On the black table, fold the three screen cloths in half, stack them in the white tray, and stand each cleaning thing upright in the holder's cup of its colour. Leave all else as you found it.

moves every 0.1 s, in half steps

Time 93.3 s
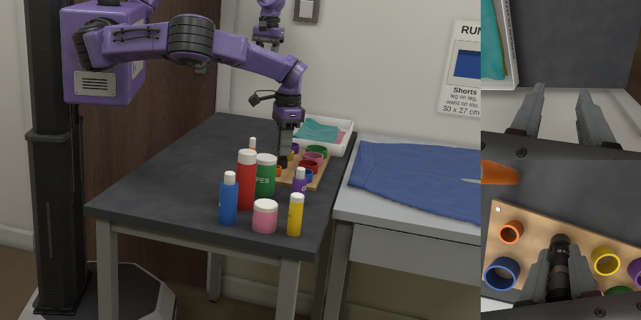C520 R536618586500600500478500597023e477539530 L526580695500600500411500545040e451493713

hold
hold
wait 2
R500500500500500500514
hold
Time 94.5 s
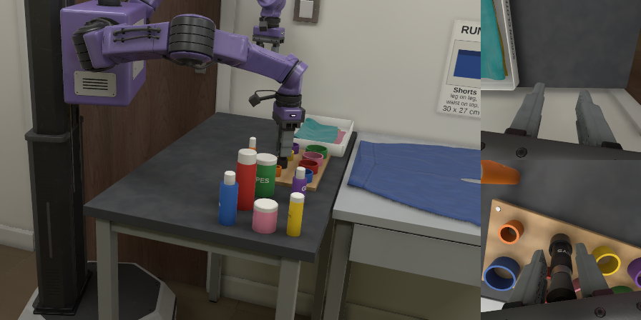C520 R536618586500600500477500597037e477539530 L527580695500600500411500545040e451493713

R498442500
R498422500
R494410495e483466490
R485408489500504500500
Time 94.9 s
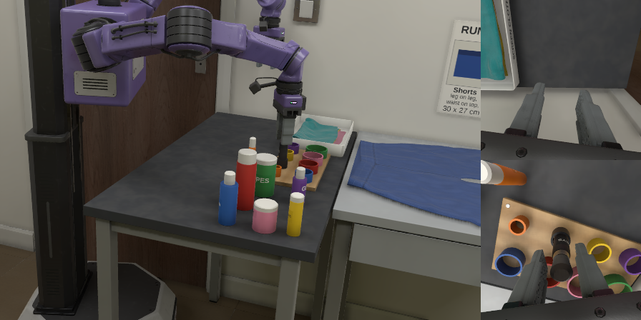C520 R535608586500600500478500597037e475534530 L527580695500600500411500545040e451493713

R466428475500512500500
R445454459500520500500
R428478449500526502500
R421494443500528502500
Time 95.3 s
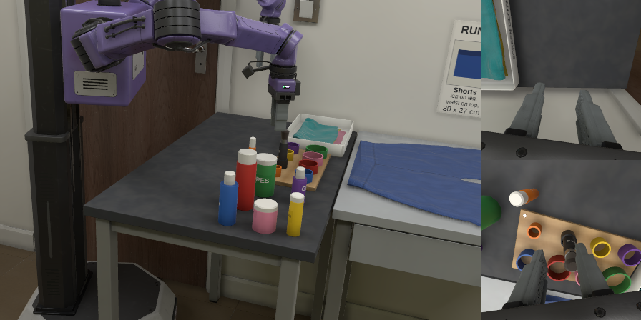C520 R529599581501600500485500599037e468530523 L527580695500600500411500545040e451493713

R419504443500530502500e432508434
R421516445500528502500e433518438
R436540454500522502500e448528449
R453562466498514502500e467532465
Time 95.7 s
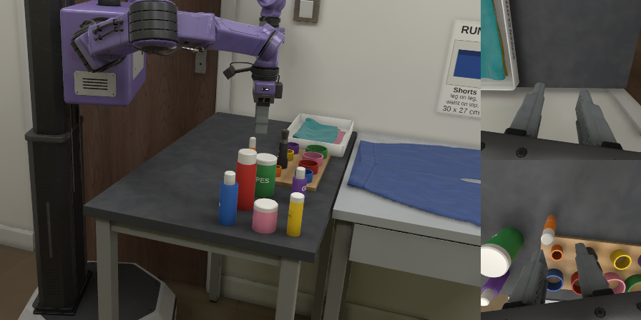C520 R518600572501600500500500600037e458532514 L527580695500600500411500545040e451493713

R472584481
R487592493
R494584497500502500500
R498568500
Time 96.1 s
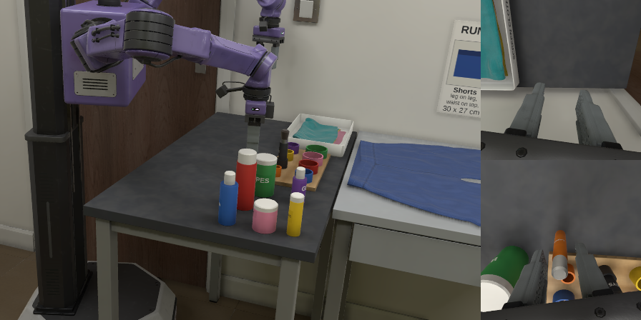C520 R514611570500600500503500600037e458536512 L527580695500600500411500545040e451493713

R498544500
hold
R500510500
hold
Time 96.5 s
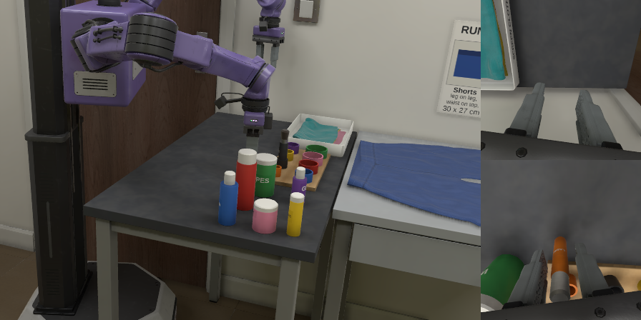C520 R514618570500600500503500600037e459538512 L527580695500600500411500545040e451493713

hold
hold
R500500500500500500497
hold
hold
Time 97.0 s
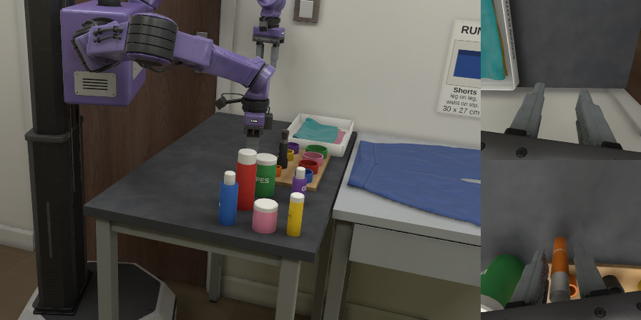C520 R514619570500600500503500600034e459538512 L527580695500600500411500545040e451493713

R500500500500500500497
hold
R500500500500500500497
hold
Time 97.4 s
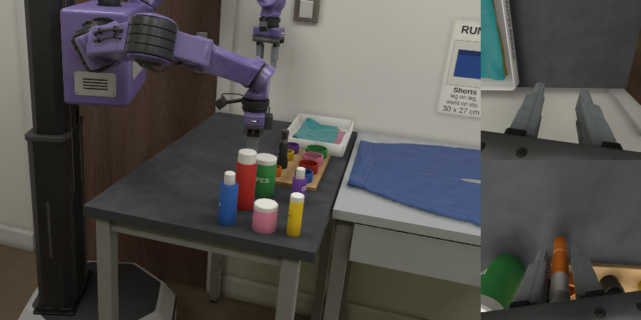C520 R514619570500600500503500600028e459538512 L527580695500600500411500545040e451493713

R500498500500500500497
hold
R500498500500500500497
hold
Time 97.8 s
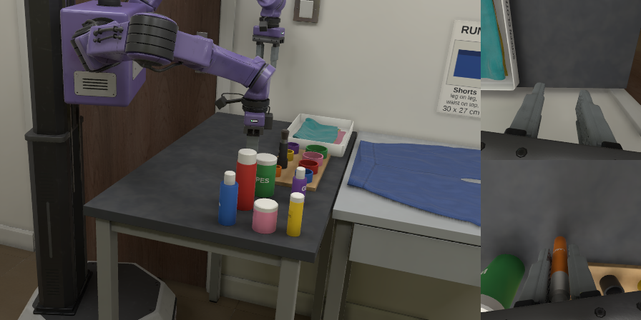C520 R514618570500600500503500600022e459538512 L527580695500600500411500545040e451493713

R500500500500500500497
hold
R500500500500500500497
hold
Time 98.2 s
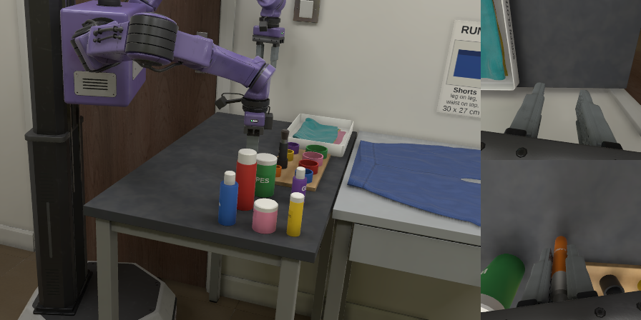C520 R514618570500600500503500600018e459538512 L527580695500600500411500545040e451493713

R498500500500500500497
hold
hold
R500500500
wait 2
R500486500
R500470500
R504444500e490486497
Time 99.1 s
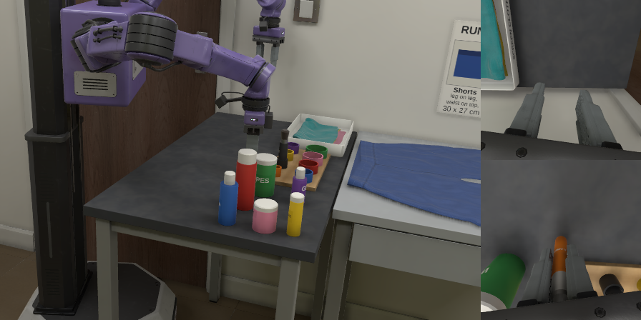C520 R514617570500600500503500600018e458537512 L527580695500600500411500545040e451493713

R512428499e492482499
R534430499
R556444499
R578468499
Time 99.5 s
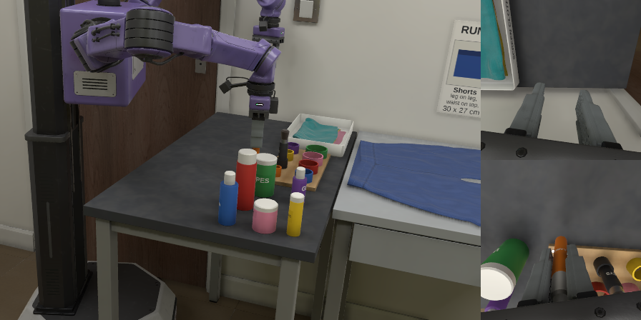C520 R518607570500600500503500600018e459534513 L526580695500600500411500545040e451493713

R586488500
R572510500
R550522500
R526522498e519514512
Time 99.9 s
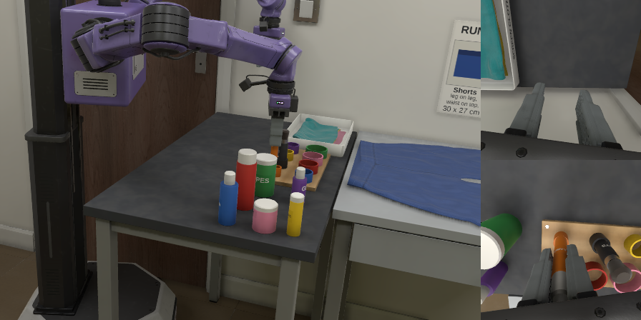C520 R529607570499600500503500600018e465533519 L527580695500600500411500545040e451493713

hold
hold
R500504500
hold
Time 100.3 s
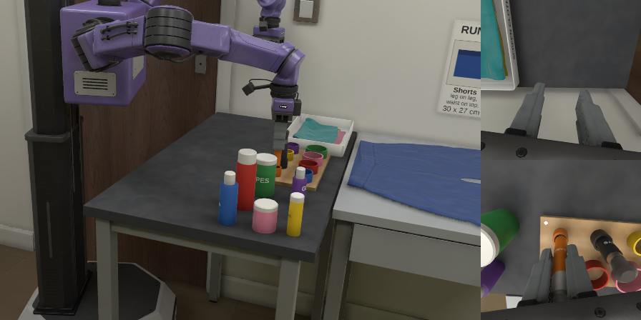C520 R531609569500600500503500600018e466535519 L527580695500600500411500545040e451493713

hold
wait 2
R500502498
R500504498
R500506498
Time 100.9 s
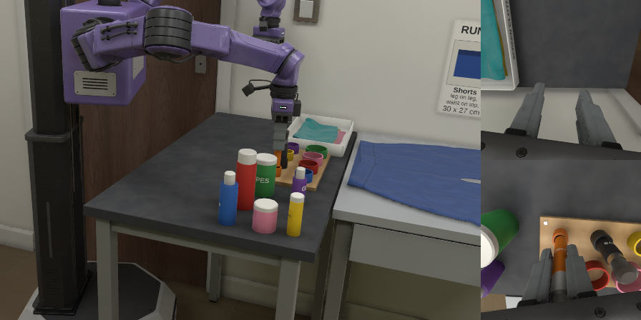C520 R531609569500600500503500600018e466535519 L527580695500600500411500545040e451493713

R500510500
R500512500
R500514500
R500514500
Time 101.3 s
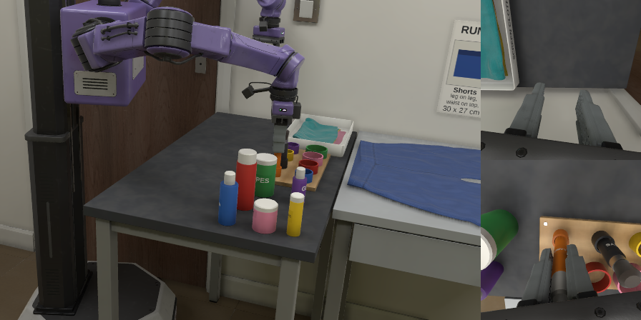C520 R531611569500600500503500600018e467535519 L527580695500600500411500545040e451493713

R500514500
R500514500
R500514500
R500514500
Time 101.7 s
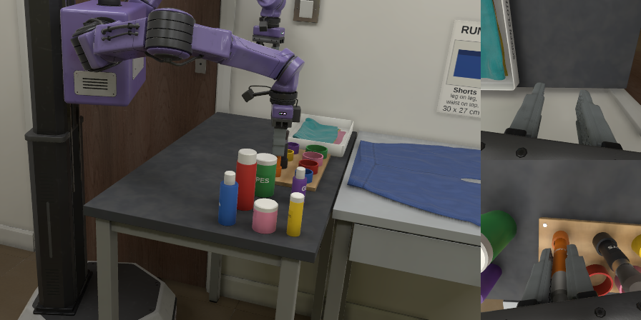C520 R531613569500600500503500600018e467536519 L527580695500600500411500545040e451493713

R500514500
R500514500
R500514500
R500514500
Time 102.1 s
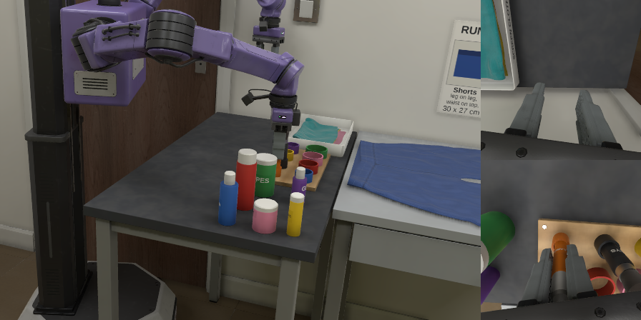C520 R531615569500600500503500600018e467537520 L527580695500600500411500545040e451493713

hold
hold
R500500500
hold
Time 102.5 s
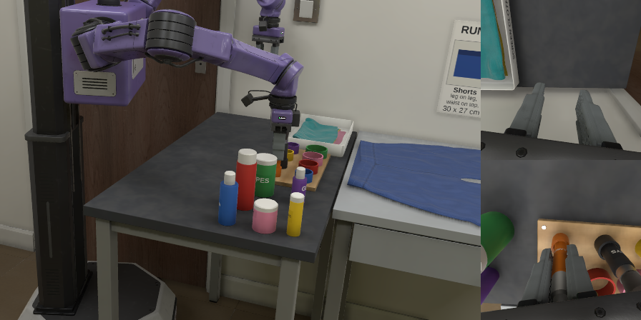C520 R531615569500600500503500600018e467537520 L526580695500600500411500545040e451493713

hold
hold
hold
hold
R500500500500500500515
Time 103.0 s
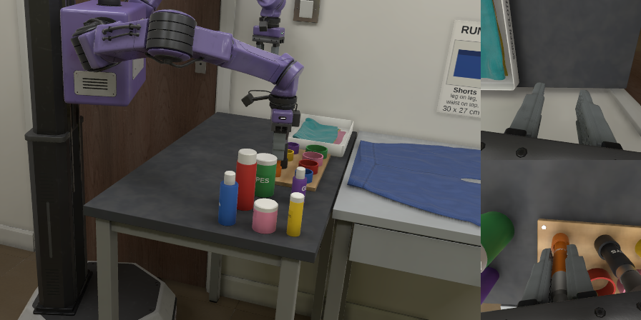C520 R531615569500600500503500600018e467537520 L527580695500600500411500545040e451493713

hold
hold
hold
hold
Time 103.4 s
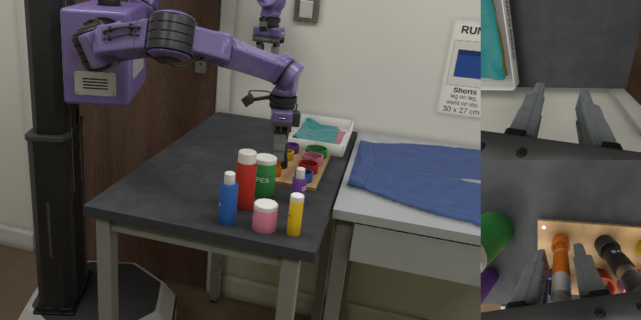C520 R531616569500600500503500600033e467537520 L527580695500600500411500545040e451493713

hold
R500484500
R500466500
R500438500
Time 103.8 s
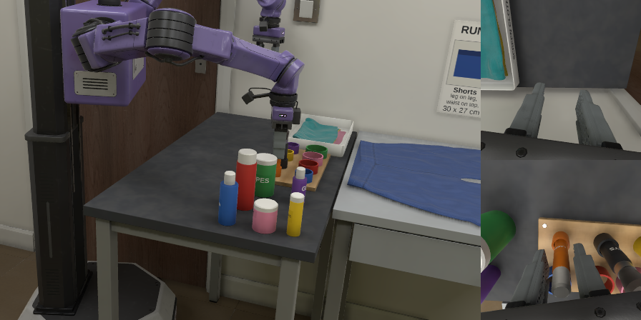C520 R531613569500600500503500600033e467536520 L527580695500600500411500545040e451493713

R498418500
R500404496e484468497
R503402486500500500505
R509420463500504500500
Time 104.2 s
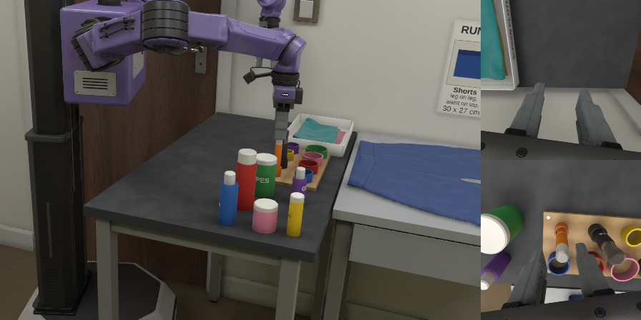C520 R531599568500600500503500600038e465531519 L527580695500600500411500545040e451493713

R518444435500510502504
R524470416500512502500
R527488404500514502505e482512480
R529496400500514500500e484516480
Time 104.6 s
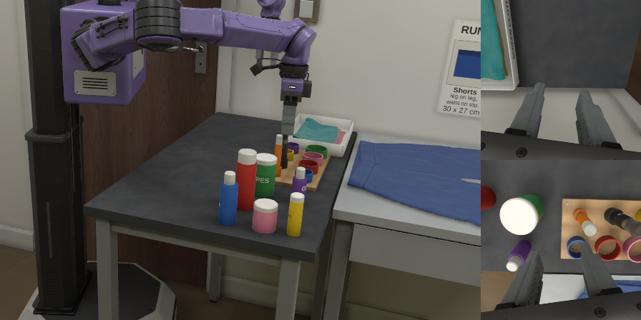C520 R535594557500600500509500600047e462530517 L527580695500600500411500545040e451492713

R529500398500516500504e487520483
R529500398498516500500
R529506400498514500500
R524528414498512500500
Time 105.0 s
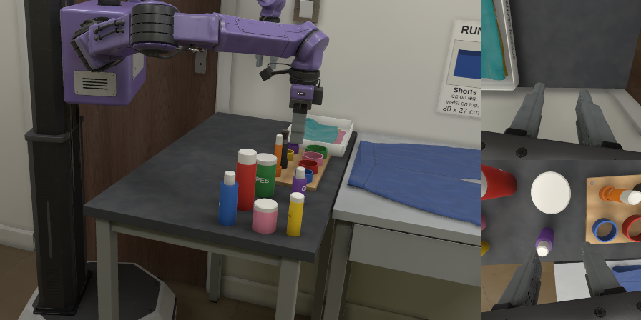C520 R539594541500600500517500599051e460533515 L527580695500600500411500545040e451493713

R520554433
R512580457500506500500
R506594476500504500503
R503602490e508540497
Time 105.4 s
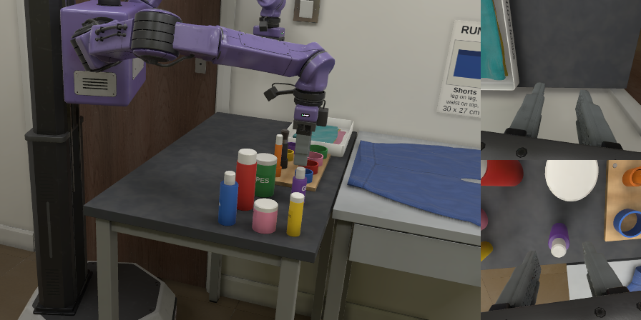C520 R541606534499600500520500598054e461536514 L527580695500600500411500545040e451493713

R500602498
R500590500500500498500
R500572500
R500546500
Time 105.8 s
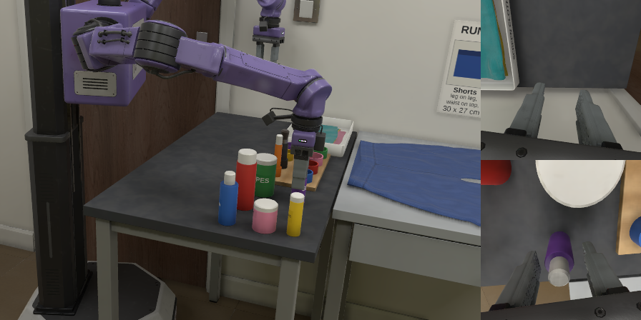C520 R541619534500600500521500598054e463541514 L527580695500600500411500545040e451493713

hold
hold
hold
hold
R498500500500500500497
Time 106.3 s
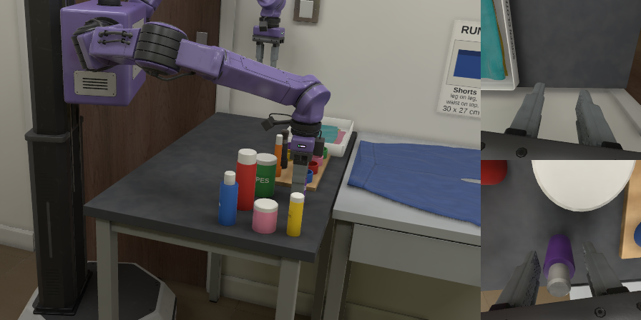C520 R541621534500600500521500598054e463542514 L527580695500600500411500545040e451493713

hold
R500500500500500500497
hold
R500500500500500500497
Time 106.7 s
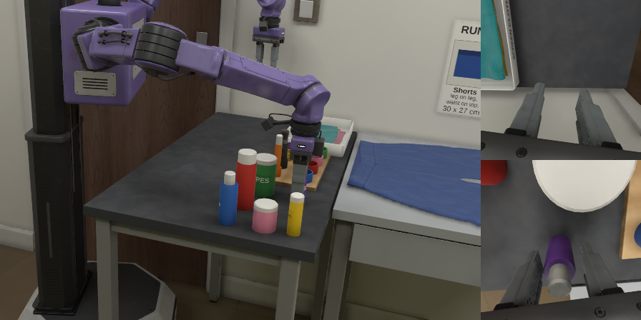C520 R541621534500600500521500598048e463542514 L527580695500600500411500545040e451493713

hold
R500500500500500500497
hold
R500500500500500500497
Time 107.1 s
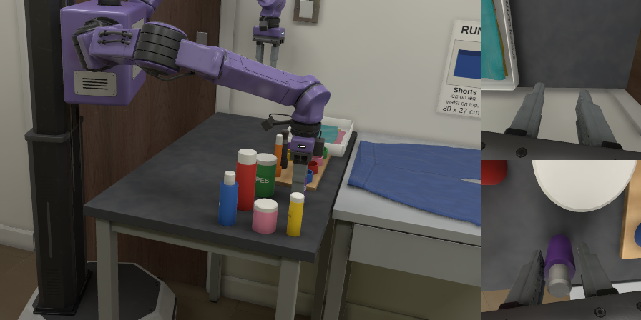C520 R541621534500600500521500598042e463542514 L527580695500600500411500545040e451493713

hold
R500500502500500500497
hold
R500500502500500500497
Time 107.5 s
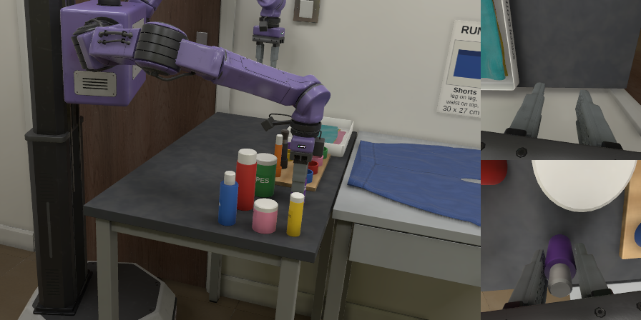C520 R541621534500600500521500598036e463542514 L527580695500600500411500545040e451493713

hold
R500500500500500500497
hold
R500500500500500500497
hold
R500500500500500500497
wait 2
R500484500
R500468500
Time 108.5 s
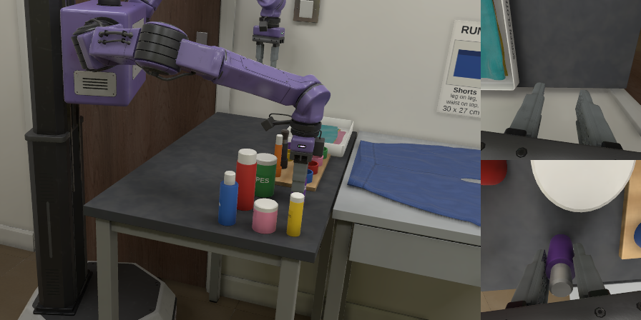C520 R541621534500600500521500598032e463542514 L527580695500600500411500545040e451493713

R502442504
R503426514
R507428535500498500500
R513444559500496500500e516478520
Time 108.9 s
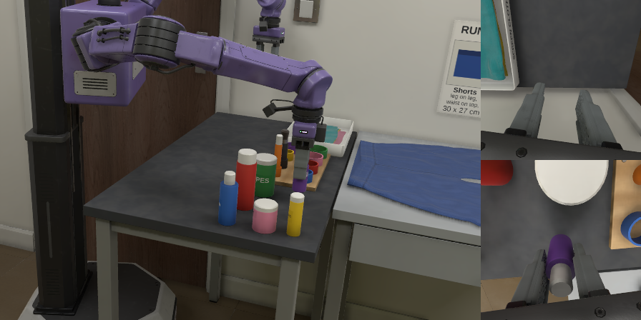C520 R542612536500600500520500598032e462539515 L527580695500600500411500545040e451493713

R519466580500494500500e531484531
R522484592500494500500e539490538
R524494596500494500500e546490546
R523498598500494500500e548492550
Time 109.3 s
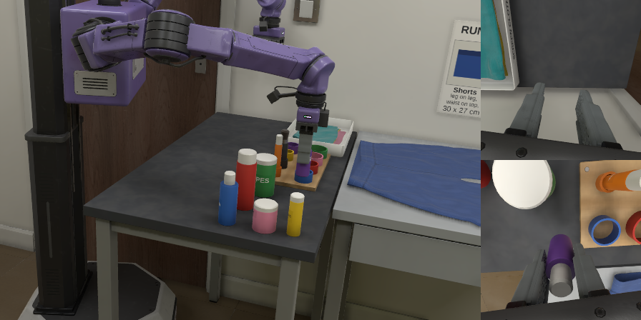C520 R545608548500600500518500598032e467536520 L527580695500600500411500545040e451493713

R525498599500494500500e546496552
R525498601500494500500
R523500600500494500500
R523500598500494500500
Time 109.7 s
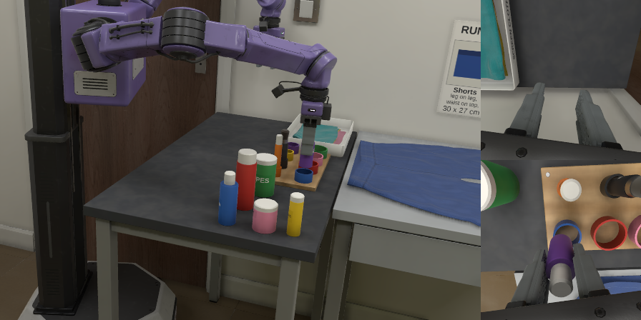C520 R548608561500600500515500599032e474535528 L527580695500600500411500545040e451493713

R523498598500494500500
R523498598500494498500
R521498600500494498500e536504565
R517500602500494498500e534508565
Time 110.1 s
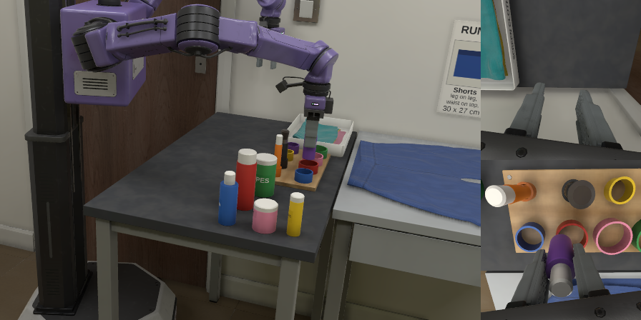C520 R552607578500600499511501599032e480535538 L527580695500600500411500545040e451493713

R509500601500494500500
R499500600500494500500
R487500599502494500500
R479498599502494500500
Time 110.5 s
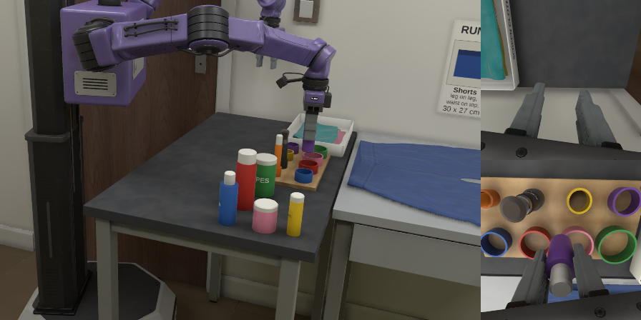C520 R553608593500600499508501600032e485535548 L527580695500600500411500545040e451493713

R473498598502494500500e510494543
R469500598500494500500e512496547
R469502598500494500500e512502547
R472506592500494500500
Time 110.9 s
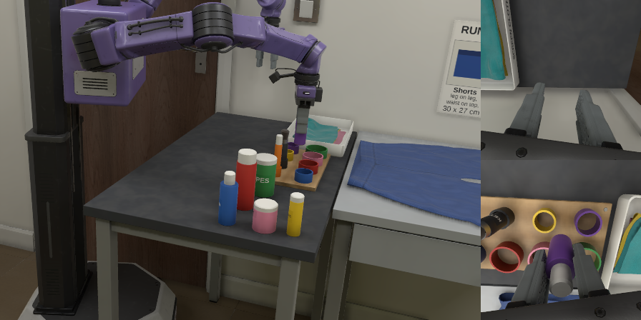C520 R548608608500600500505500600032e486534555 L527580695500600500411500545040e451493713

R477516574
R483524551
R492522525500498498500
hold
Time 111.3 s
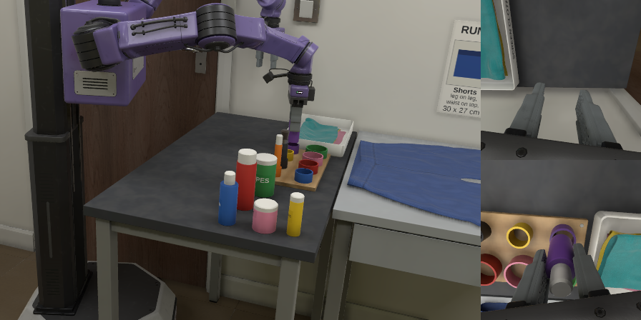C520 R545610618500600500503500600032e488535560 L527580695500600500411500545040e451493713

R498506504
hold
hold
R500500500
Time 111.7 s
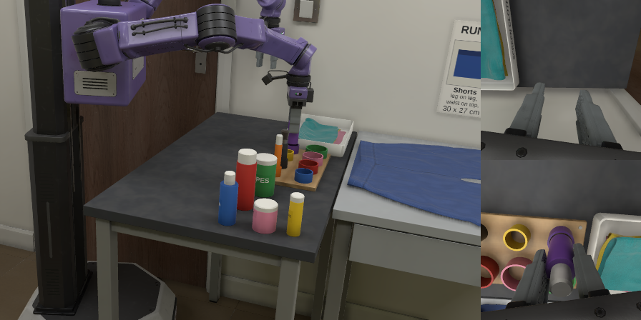C520 R545611618501600500503500600032e488536561 L527580695500600500411500545040e451493713

hold
R502500498
R502502498
R502504500
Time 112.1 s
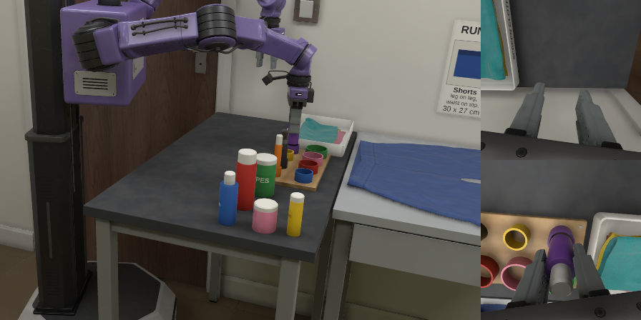C520 R545611618500600500503500600032e488536561 L527580695500600500411500545040e451493713

R500506500
R500510500
R500512500
R500514500
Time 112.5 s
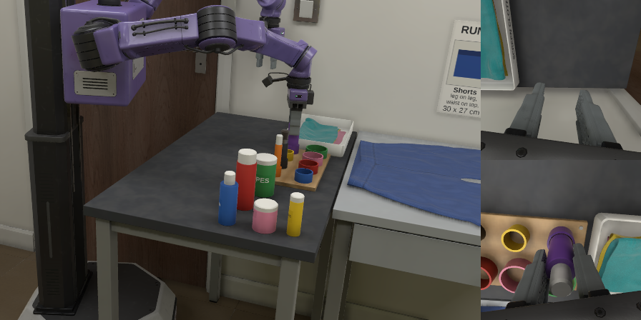C520 R546613618500600500503500600032e488536561 L527580695500600500411500545040e451493713

R500512500
R500512500
R500514500
R500514500
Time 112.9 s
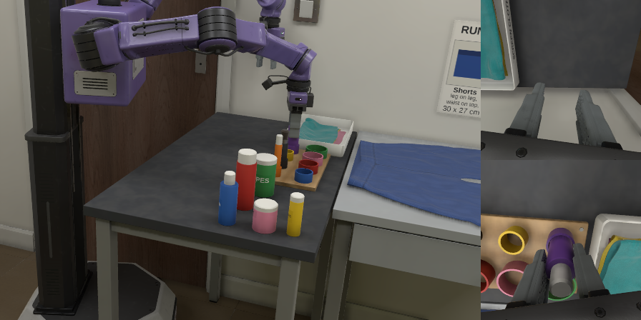C520 R546615618500600500503500600032e488537561 L527580695500600500411500545040e451493713

R500514500
R500514500
R500514500
R500514500
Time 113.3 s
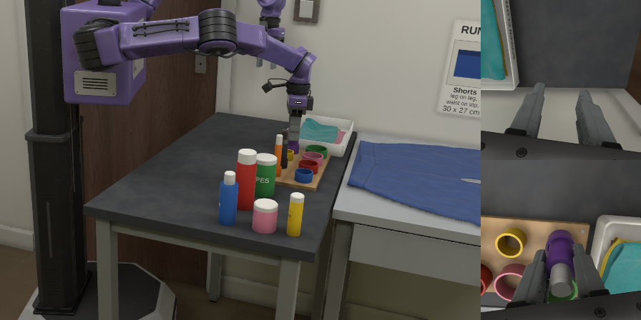C520 R546617618500600500503500600032e488538561 L527580695500600500411500545040e451493713

R500514500
hold
R500500500
hold
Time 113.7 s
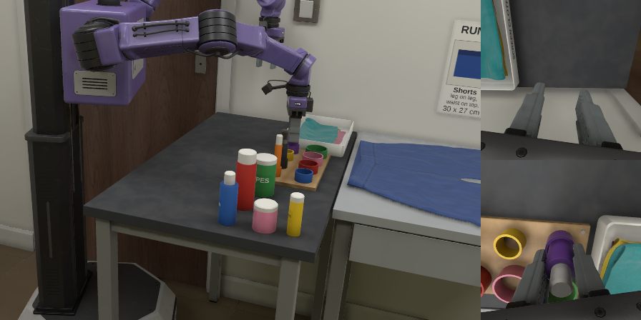C520 R546618618501600500503500600032e488539562 L527580695500600500411500545040e451493713

hold
hold
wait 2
R498500500500500500515
hold
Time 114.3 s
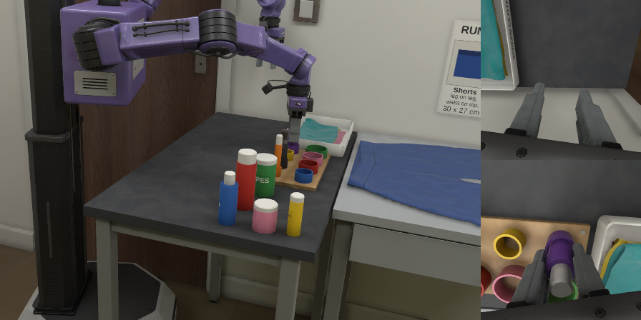C520 R546618618500600500503500600034e488539562 L527580695500600500411500545040e451493713

hold
hold
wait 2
R500482500
R500464500
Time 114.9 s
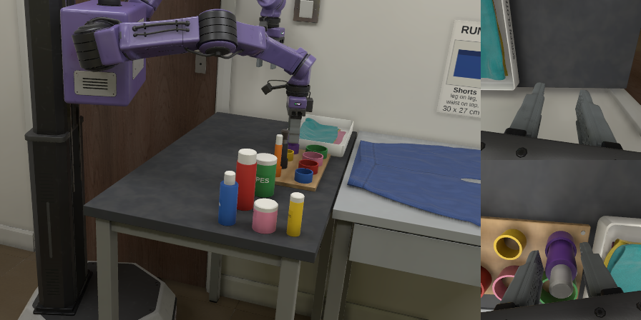C520 R545618618500600500503500600047e488538562 L527580695500600500411500545040e451493713

R502434500
R500414498
R499400490e485456485
R494400477
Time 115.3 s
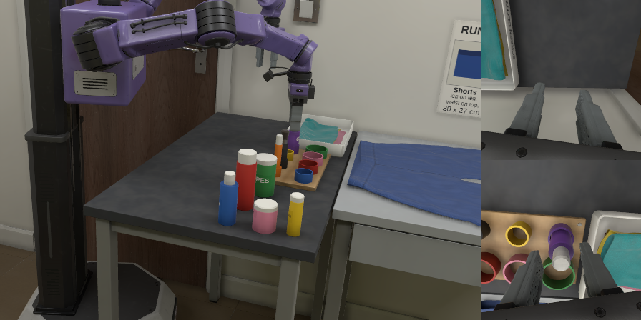C520 R546607618501600500503500600047e487533561 L527580695500600500411500545040e451493713

R488424451500498500500
R485450424500498500503
R480476404500496498500e470482411
R477490394e464490404
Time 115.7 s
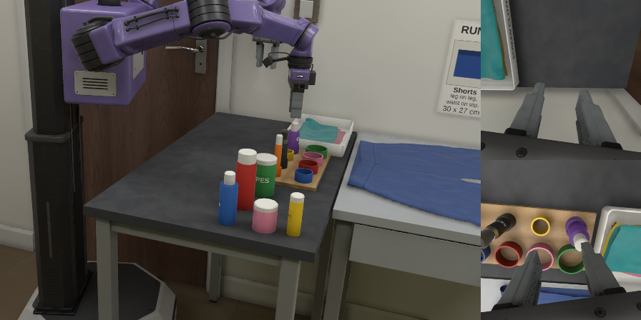C520 R544597609501600500502500600050e483527552 L527580695500600500411500545040e451493713

R475498391500496498500e460498402
R476498389500496498504e456500406
R476500389e454504410
R476500389500498498500
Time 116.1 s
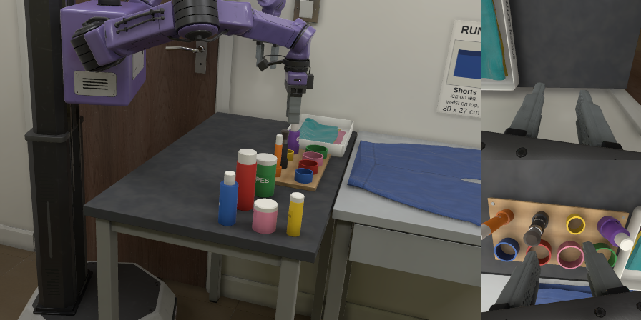C520 R540597592503600501500499600054e477527537 L527580695500600500411500545040e451493713

R476500389500498498500
R476500389500498498503
R476500389498496498500e442516425
R476500389
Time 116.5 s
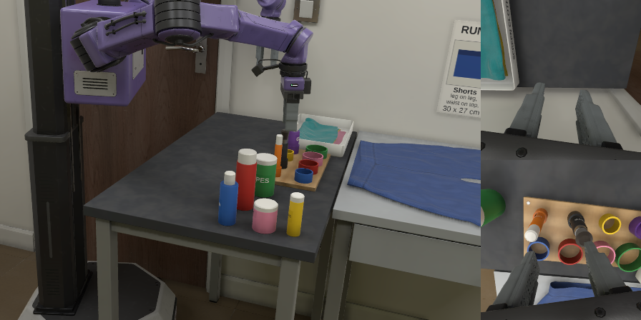C520 R537597575504600501499499600057e469528525 L527580695500600500411500545040e451493713

R476500389498496498500
R476500389500498498503
R473500391500496498500
R475500391e437530444
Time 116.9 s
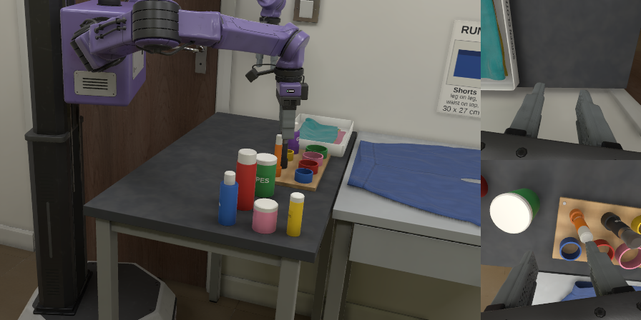C520 R533597559506600501497499600060e459531515 L527580695500600500411500545040e451493713

R475500391500496498500e436534448
R476500389498498498504e440536455
R476500389498498498500
R476500389498498498500
